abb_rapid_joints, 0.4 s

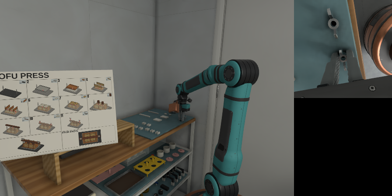R joints 25 -9 121 0 68 -123, 498 -201 25, 0 0 -100, -99 -14 0, 15. Base. Camera -340 890 489, 73 -65 -22, -66 -75 1
MoveAbsJ [24.8,-8.7,120.9,0.1,67.7,-123.1], vmax, fine, tool0;
g_MoveTo 14.8;
Set_base [0.0,0.0,0.0];

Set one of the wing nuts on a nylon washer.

MoveAbsJ [24.3,-9.2,119.9,0.1,69.2,-122.6], vmax, fine, tool0;
g_MoveTo 0.1;
